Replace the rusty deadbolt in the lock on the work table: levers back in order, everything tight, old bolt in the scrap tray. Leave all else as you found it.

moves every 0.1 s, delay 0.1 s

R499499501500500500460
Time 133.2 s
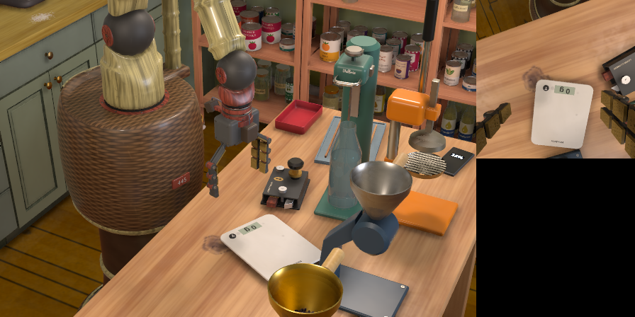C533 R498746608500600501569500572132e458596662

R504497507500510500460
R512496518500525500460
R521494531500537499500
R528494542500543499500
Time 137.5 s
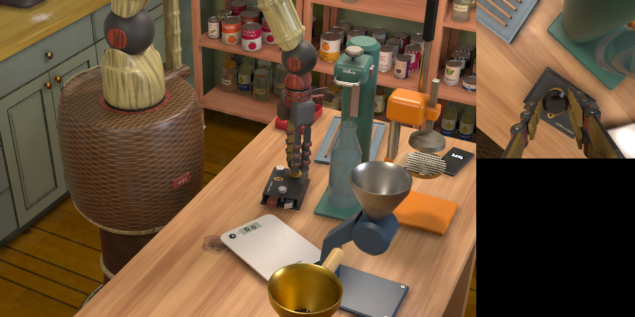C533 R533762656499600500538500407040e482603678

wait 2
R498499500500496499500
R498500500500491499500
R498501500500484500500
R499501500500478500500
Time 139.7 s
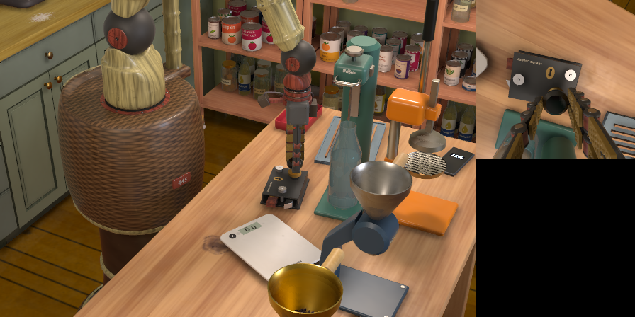C533 R533761656500600501481499598040e482603677

R498499499499445500500
R499499499499445500500
R499499499499445500500
R499499499499445499500
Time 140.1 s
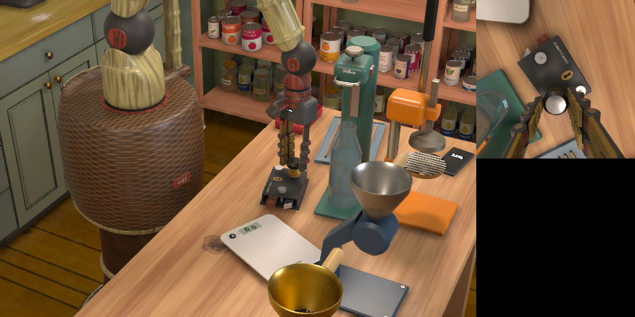C533 R533761656499600501418499557040e482603677

R499499499499444499500
R499499499499444499500
R499499499499445499500
R500499499499448499500
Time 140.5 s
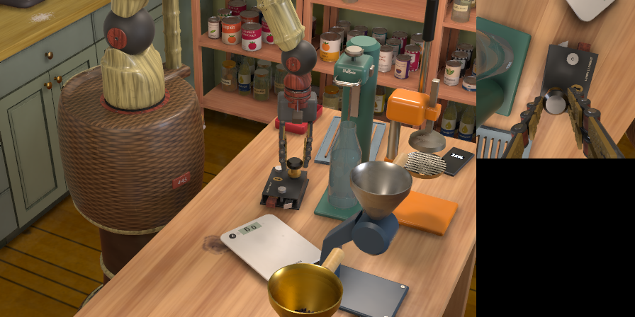C533 R533761656499600501402499482040e482603678

R500499499499466499500
hold
R500499499500498499500
hold
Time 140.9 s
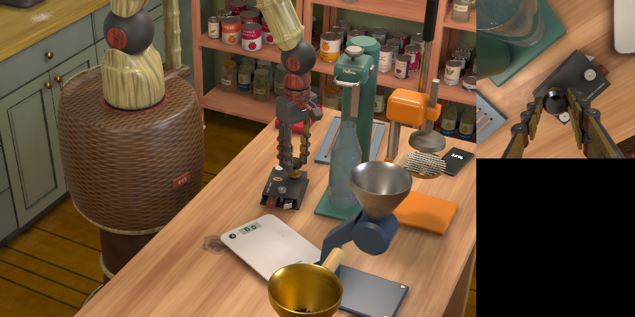C533 R533761656499600500416500445040e481603678

hold
R499498500500500500500
hold
hold
hold
R499498500500500500511
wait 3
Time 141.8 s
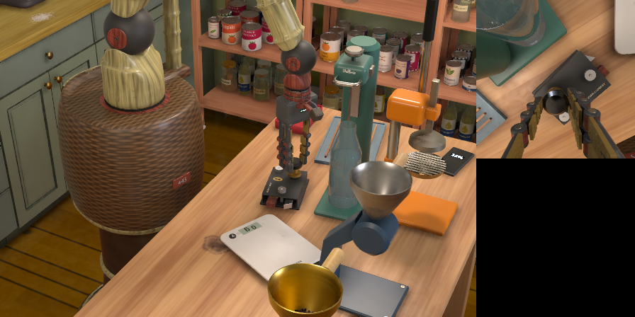C533 R533761656499600500417500445040e481603678

hold
hold
R498499500
hold
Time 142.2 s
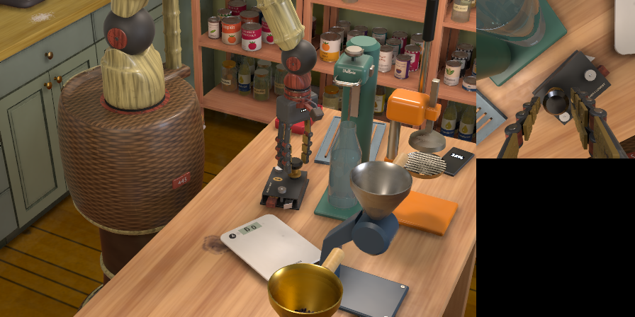C533 R533761656499600500417499445051e481603678

R498499500500502500500
R499498500500519499500
R500498500500541499500
R500498500500554499500
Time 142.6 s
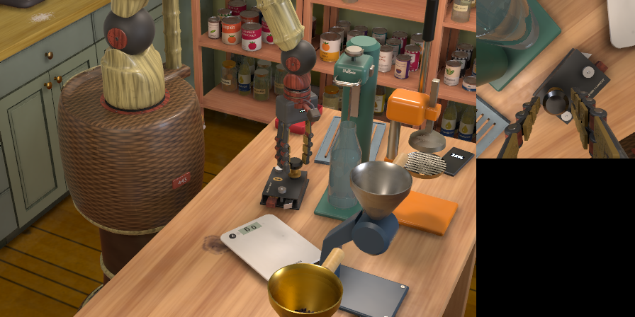C533 R533761656500600500405500469051e481603678

R499499499500558500500
R499499499500558500500
R499498500500558500500
R499498500500558499500
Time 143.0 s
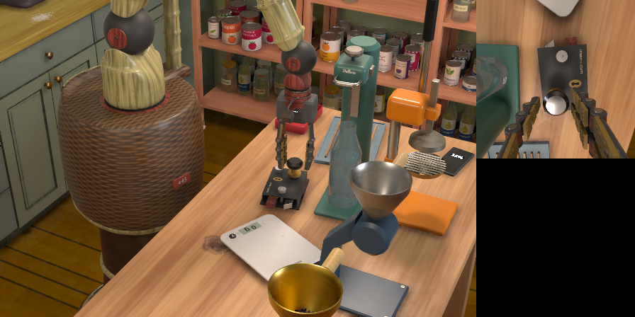C533 R533762656499600500412500548051e481603678

R498498500500558499500
R498498500501558499500
R499498500501558500500
R499498500501558500500
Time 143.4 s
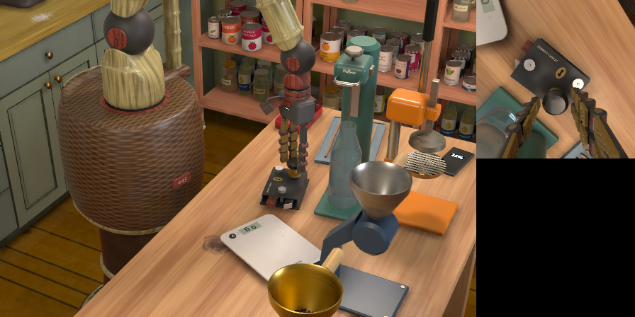C533 R533761656500600500475500597051e481603678

R499499500500558500500
R499498500500558500500
R498498500500558500500
R499498500500558499500
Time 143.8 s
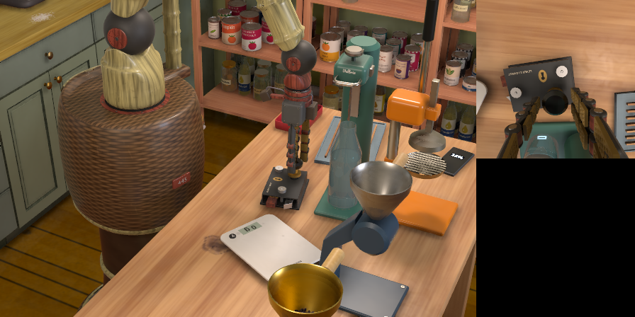C533 R534761656500600500554500584051e481603678

R498499500500558499500
R499498500501558499500
R498498500501558500500
R499498500500558500500
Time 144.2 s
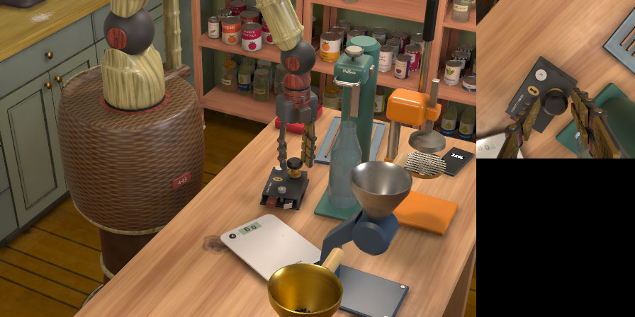C533 R533761656500600500598500518051e481603678

R499499500500558500500
R499499500500558499500
R498498500501558499500
R498498500501558500500
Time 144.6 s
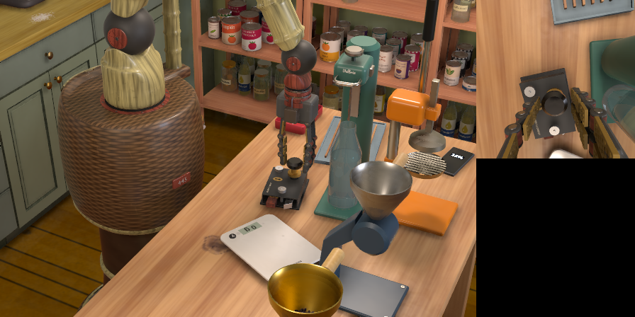C533 R534761656500600500580500441051e481603678

R498498500500557500500
R499499500500540500500
R499499501500518500500
hold
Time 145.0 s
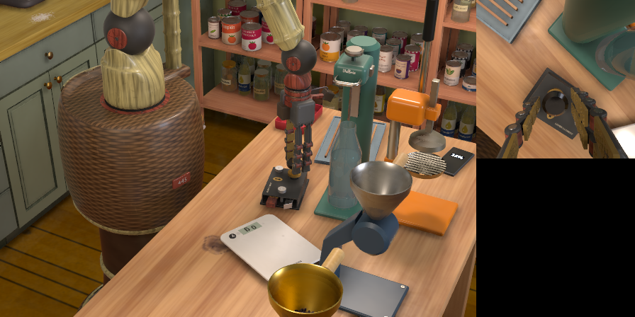C533 R534761656500600500536500407051e481604678

R498498500500500500485
hold
hold
hold
hold
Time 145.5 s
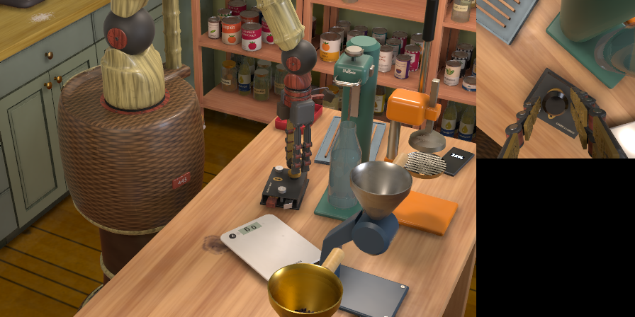C533 R533761656500600500536500407043e481604678

hold
R499499500500498499500
R499499500500482499500
R499499500500460500500
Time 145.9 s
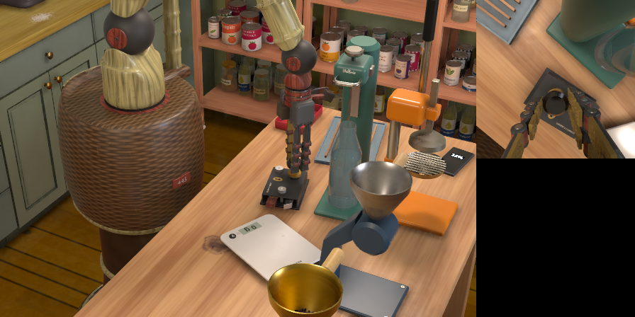C533 R533761656500600500539500408040e481604678

R499499500499446500500
R499499500499442500500
R499499500499442500500
R499499499500442500500
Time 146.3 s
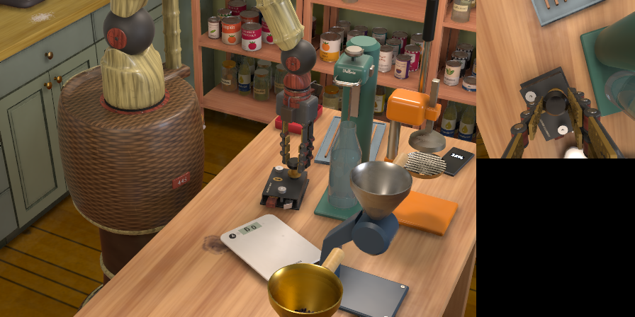C533 R533761656500600500591500458040e481604678

R499499499500442500500
R499499499500442500500
R499499500500442500500
R500499500499442500500
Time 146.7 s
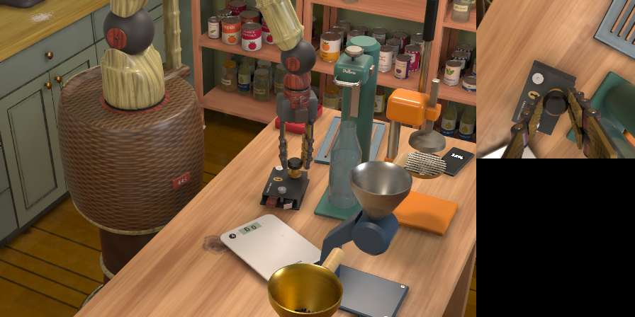C533 R533761656500600500593500538040e481604678

R500499500499441500500
R500499500499441500500
R499499500500442500500
R499499500499442500500
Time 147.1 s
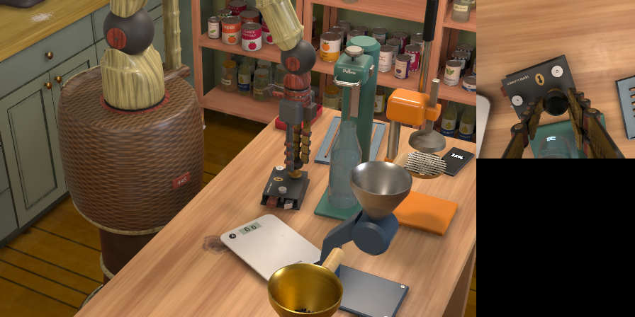C533 R533761656500600500535500594040e481604678

R499499500499442500500
R499499500499442500500
R499499500499442500500
R498499500499442500500
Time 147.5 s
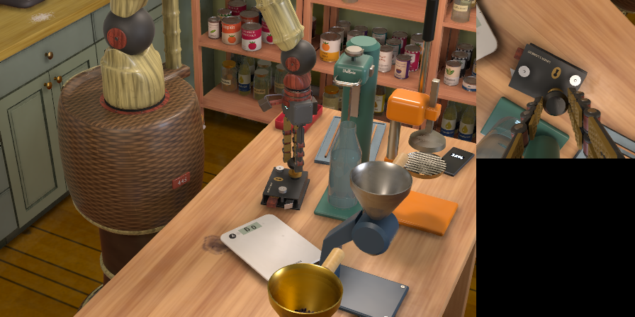C533 R533761656500600501456499590040e481604678

R498498500499442500500
R498498501499442500500
R498497501499442500500
R498497501499442499500
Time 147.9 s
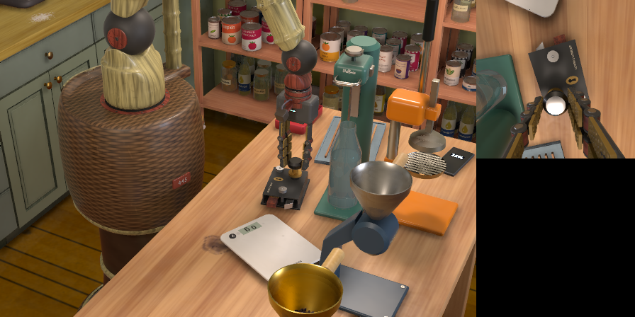C533 R534761656499600500404499529040e481604678

R498496500500442499500
R499496500500443500500
R499496499500460500500
R499496499500482499500
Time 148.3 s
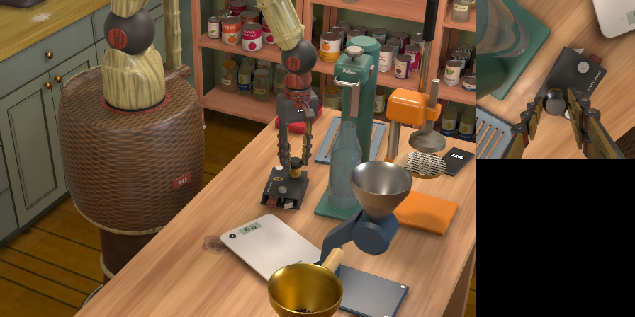C533 R533761656499600500412500452040e480604678

hold
R499496500
R498498500500500500500
hold
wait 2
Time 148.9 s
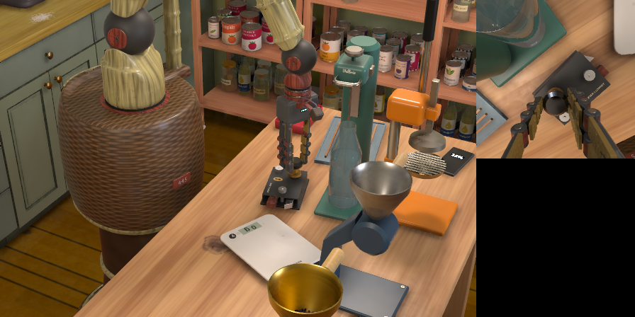C533 R533761656500600500416500446040e481604678

hold
R499498500
hold
hold
hold
R499498500500500500511
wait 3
R498499500
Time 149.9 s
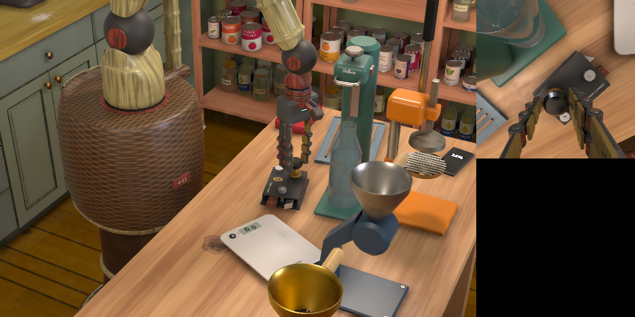C533 R534761656499600500416500446051e481604678

hold
R498498500500510499500
R498497500500532499500
R498496500500550500500
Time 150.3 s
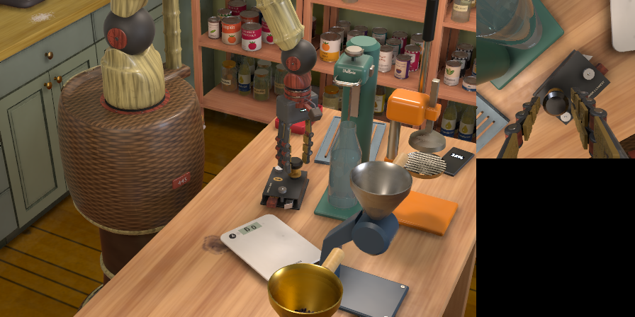C533 R533761656500600500408500462051e480603678

R499497500500557500500
R500498500500558500500
R499499500500558500500
R498499500500558499500
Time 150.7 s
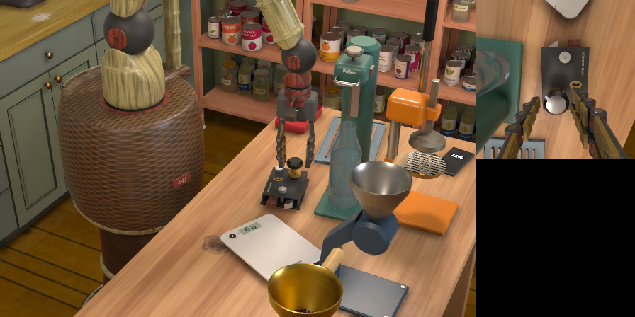C533 R533760656499600500409500541051e480603678

R498499500500558499500
R498498500501558499500
R499498500501558500500
R499499500501558500500
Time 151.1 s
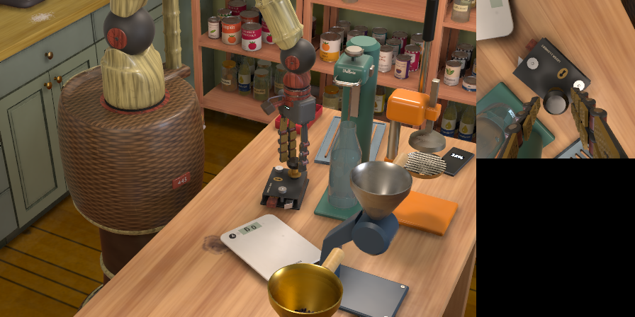C533 R533761656500600500467500595051e480603678

R499499500500558500500
R498499500500558500500
R498498501500558500500
R499498500500558499500
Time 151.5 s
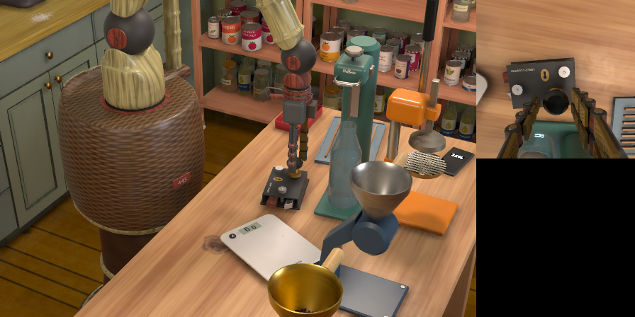C533 R533761656500600500547500588051e480604678

R499498500500558499500
R498499500501558499500
R498499500501558500500
R499499500501558500500
